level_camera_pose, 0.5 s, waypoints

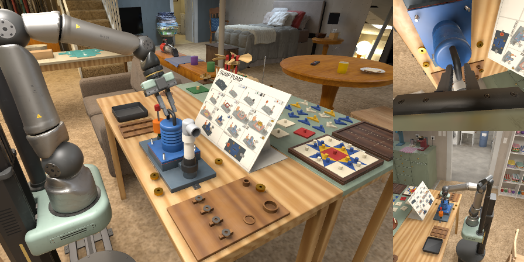R -97 338 792, 36 90 -27, 86 -21 46, 21. Base. Camera 542, -1 47 88, 100 1 0
R476585448536590473586479546021 B500500500

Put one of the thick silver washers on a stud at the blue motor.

R474580447536589473586479547034
